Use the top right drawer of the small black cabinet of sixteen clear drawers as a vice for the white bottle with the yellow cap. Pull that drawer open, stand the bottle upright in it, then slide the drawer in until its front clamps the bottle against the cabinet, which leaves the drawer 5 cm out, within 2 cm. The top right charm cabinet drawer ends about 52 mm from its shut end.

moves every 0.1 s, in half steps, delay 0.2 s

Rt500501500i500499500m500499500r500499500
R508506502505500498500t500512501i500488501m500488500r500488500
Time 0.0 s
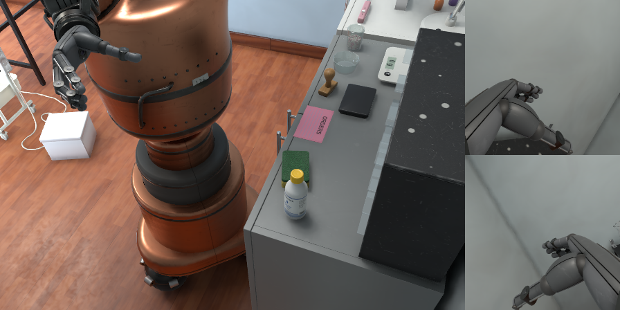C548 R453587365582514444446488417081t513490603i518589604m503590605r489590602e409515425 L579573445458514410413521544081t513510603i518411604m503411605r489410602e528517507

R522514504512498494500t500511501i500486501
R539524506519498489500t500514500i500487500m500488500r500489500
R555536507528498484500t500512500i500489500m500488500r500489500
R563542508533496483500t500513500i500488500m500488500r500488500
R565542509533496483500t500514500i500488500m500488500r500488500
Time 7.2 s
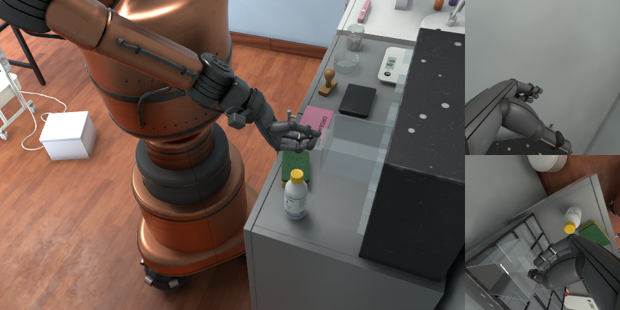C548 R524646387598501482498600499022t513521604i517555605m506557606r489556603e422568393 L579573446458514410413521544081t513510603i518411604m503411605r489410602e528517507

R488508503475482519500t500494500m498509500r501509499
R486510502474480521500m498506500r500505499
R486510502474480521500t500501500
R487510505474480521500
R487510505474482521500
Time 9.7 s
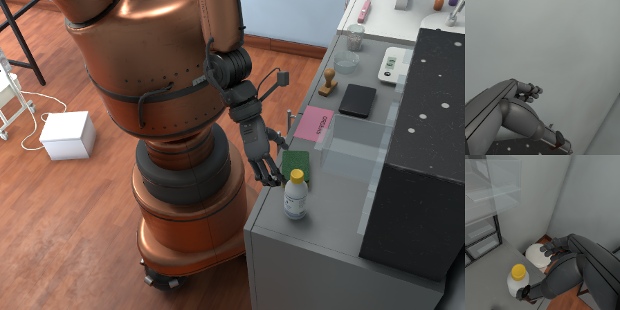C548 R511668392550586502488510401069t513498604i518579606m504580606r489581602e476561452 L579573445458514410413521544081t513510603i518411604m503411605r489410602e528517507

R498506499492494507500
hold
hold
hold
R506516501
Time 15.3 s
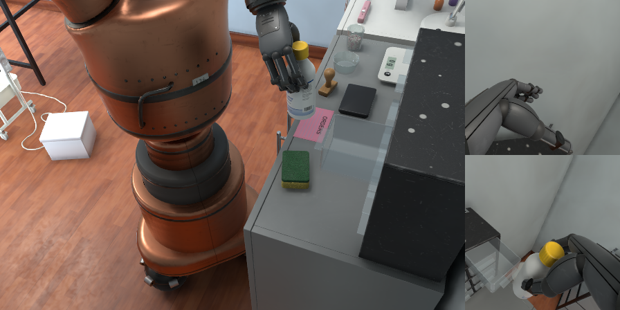C548 R519613391543590491480500402038t513511605i518561605m504563605r489557602e465535476 L579573445458514410413521544081t513510603i518411604m503411605r489410602e528517507

R536496482501500503500
R556496472502500505500
R570496465502500505500
R573498464500500504500
R567504468500500504500t501525495m500490497r501496499
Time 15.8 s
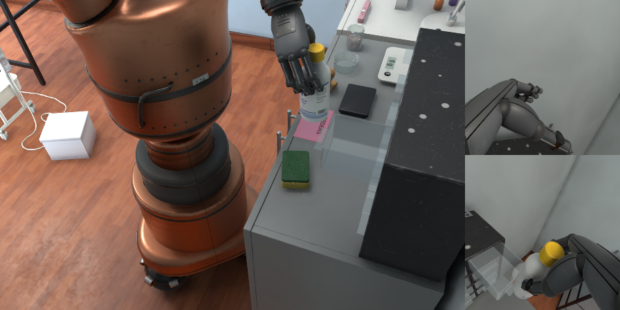C548 R526612387541591492480500402038t513511605i518561605m504563605r489557602e469540473 L579573446458514410413521544081t513510603i518411604m503411605r489410602e528517507

R545524480
R520546490500498500500
R505560498
R498562504
R496554505
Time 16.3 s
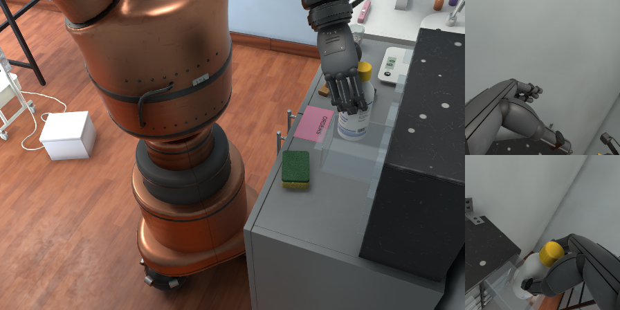C548 R541618380537592492480500402038t513511605i518561605m503563605r489557602e476555463 L579573445458514410413520544081t513510603i518411604m503411605r489410602e528517507

R495540502
R496528500
R497518501
R500508500
hold
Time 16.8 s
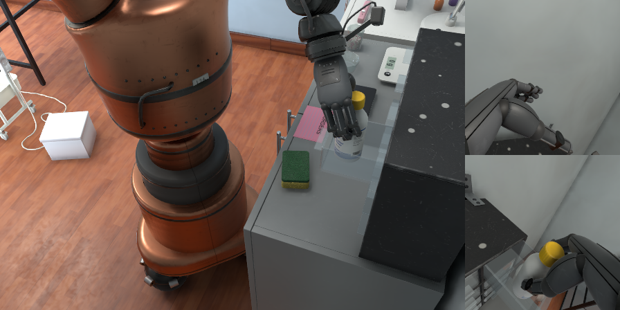C548 R540632381538592492481500402038t513511605i518561605m503563605r490556602e478561463 L579573445458514410413520544081t513510603i518411604m503411605r489410602e528517507

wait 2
Rt500513498i499495499m500495498r500498500
R499502502500498500500t499500500i500500501m500499500r500500501
Rt500498500i500502500m500502500r500502500
Rt500496500i500504500m500504500r500504500
R500500500t500491500i500512500m500512500r500512500
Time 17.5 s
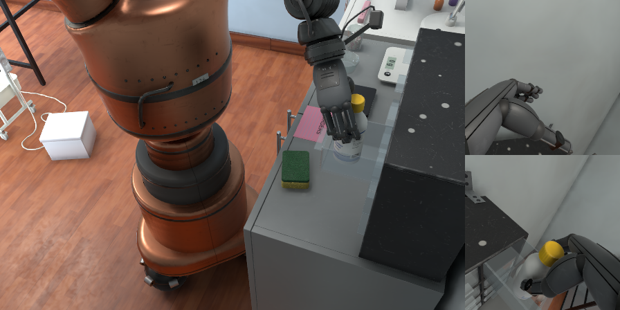C548 R540633381538592493482500402041t514509605i518562606m503563605r489557603e478562462 L579573446458514410413521544081t513510603i518411604m503411605r489410602e528517507

R496498498t499486499i500519499m500517500r500521500
R481488502500500496500t499492500i500514500m500513500r500517500
R464482509498500490500t499497500m500506500r500512499
R447482527496502485500i499501500
R436494545497502483500t500501500
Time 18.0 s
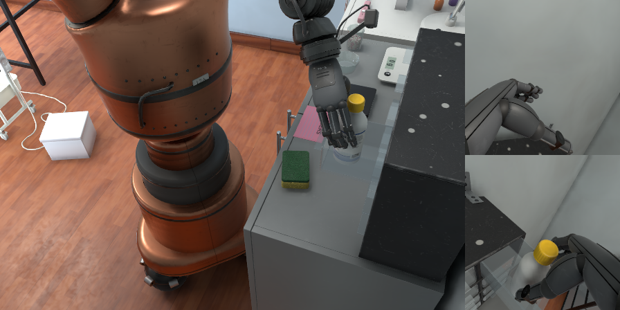C548 R537631381540591493482500402071t513497604i518580605m503580605r489577603e477560463 L579573445458514410413520544081t513510603i518411604m503411605r489410602e528517507

R445518553496502480500t500501500
R460540550495500482500
R482548529496500485500
R497542507499502488500
R501526498
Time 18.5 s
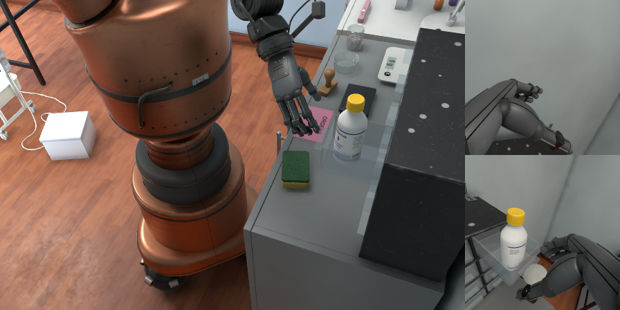C548 R525637393556582489481500402069t513498605i517580605m503580605r489580602e474549472 L579573446458514410413521544081t513510603i518411604m503411605r489410602e528517507

hold
R499500502
hold
R500500500
R506500496
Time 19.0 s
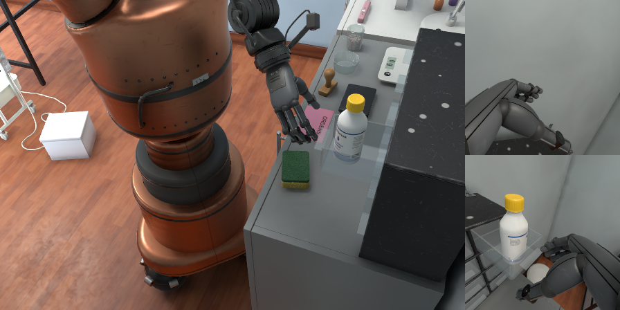C548 R525640393557581489480500402069t513498605i517580605m503580605r489580602e475551471 L579573446458514410413521544081t513510603i518411604m503411605r489410602e528517507

R512500493
R520498492
R524498492
R530498488
R534500485
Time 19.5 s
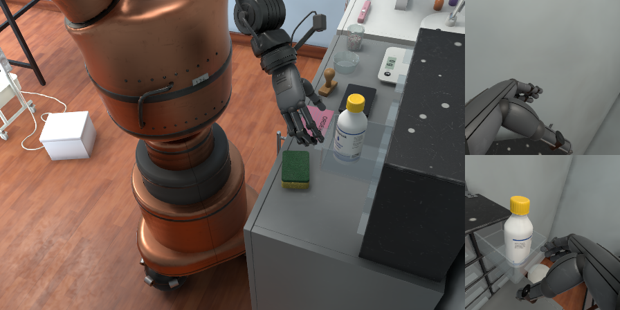C548 R528640391557581489480500402069t513498605i517580605m503580605r489580602e475553471 L579573446458514410413521544081t513510603i518411604m503411605r489410602e528517507

R535500483i501499500
R533500487
R525498490
R517498493
R509500495
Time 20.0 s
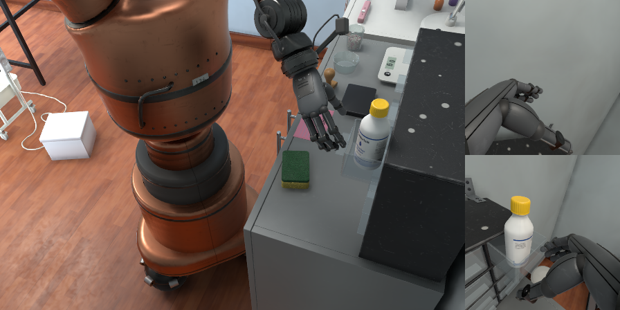C548 R537640388557581489480500402069t513498605i517580605m503580605r489580602e478560470 L579573445458514410413520544081t513510603i518411604m503411605r489410602e528517507

Ri501501500
hold
hold
R502498501
R505498498
R508498497
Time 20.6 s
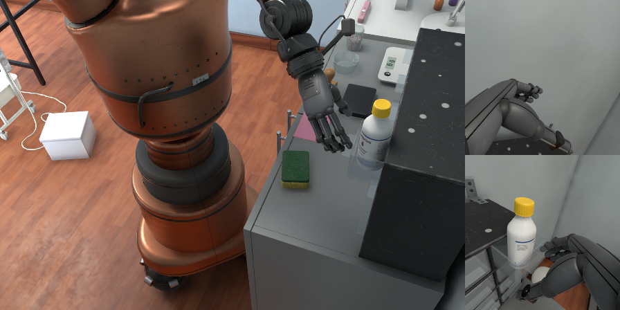C548 R539640387557581489480500402069t513498605i518580605m503580605r489580602e478562469 L579573446458514410413521544081t513510603i518411604m503411605r489410602e528517507

R506500496
R506500496
R508500497i500501500
R511500496
R500500500i502502500
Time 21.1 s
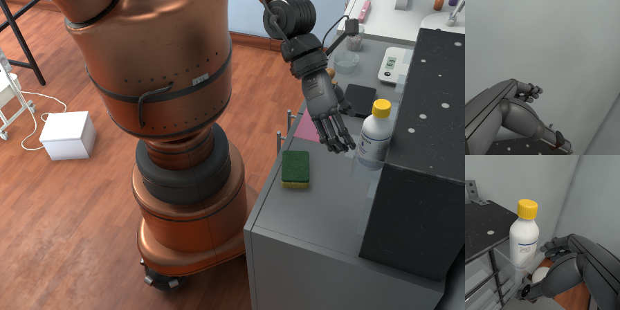C548 R540640386557581488480500402069t513498605i517579605m503580605r489580602e479564469 L579573446458514410413521544081t513510603i518411604m503411605r489410602e528517507

hold
hold
hold
Ri502502500
hold
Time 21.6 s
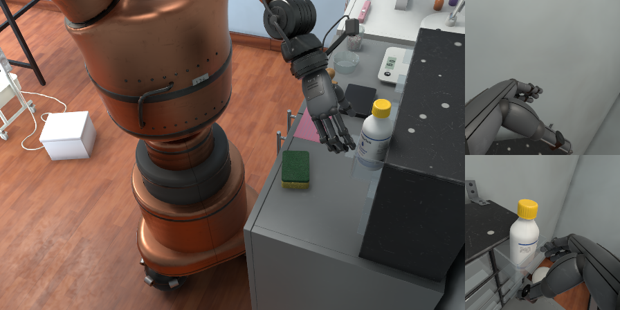C548 R540640387557581488480500402069t513498605i517580605m503580605r489580602e479563469 L579573446458514410413521544081t513510603i518411604m503411605r489410602e528517507

R497500501
R487498505499498502500
R474492512500498504500i502501500
R460484518502500510500i500499500
R452472521503500512500i499499500
R447458521503500512500i498499500
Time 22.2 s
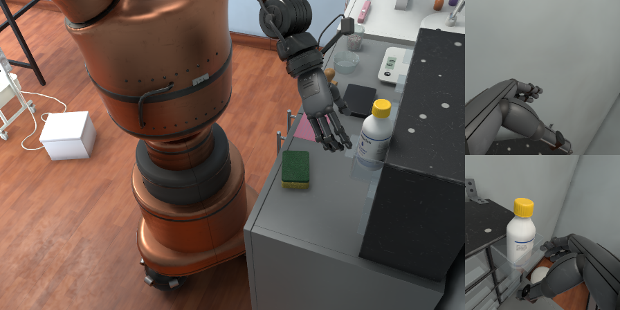C548 R538639388556582489481500402070t513498605i519582605m503580605r489580602e478560470 L579573445458514410413520544081t513510603i518411604m503411605r489410602e528517507

R449450522502498514500
R461456517503498512500
R475470510503500508500
R488486506
hold
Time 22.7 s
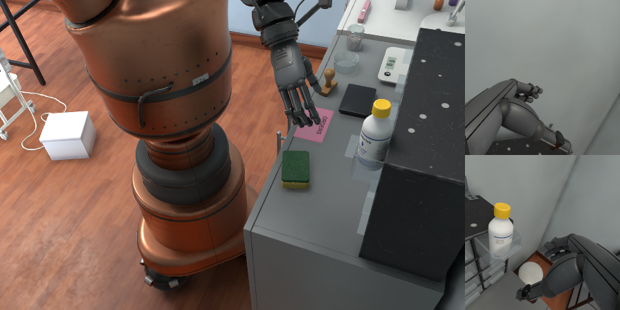C548 R524628393546588491481500402069t513498605i517581605m503580605r489580602e471545476 L579573446458514410413521544081t513510603i518411604m503411605r489410602e528517507

hold
hold
hold
hold
hold
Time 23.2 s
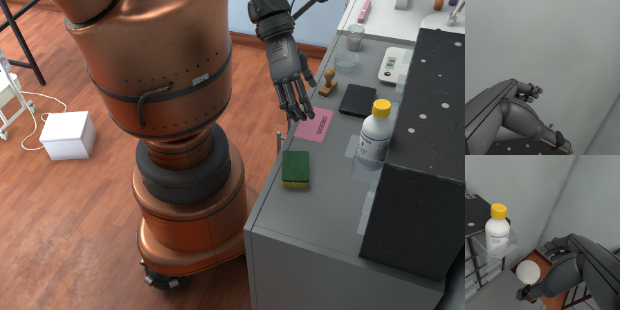C548 R523627394545589491481500402069t513498605i517581605m503580605r489580602e471544476 L579573446458514410413520544081t513510603i518411604m503411605r489410602e528517507

hold
hold
hold
hold
hold
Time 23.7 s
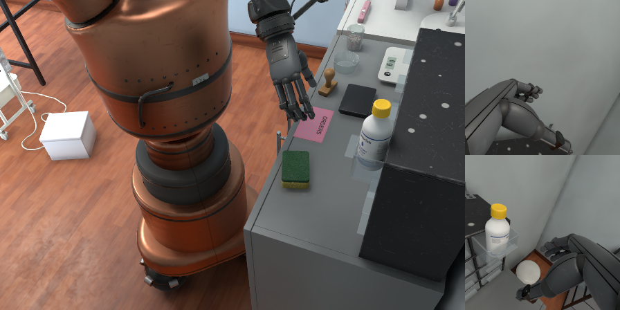C548 R523627394545589491481500402069t513498605i517581605m503580605r489580602e471544476 L579573446458514410413521544081t513510603i518411604m503411605r489410602e528517507

done
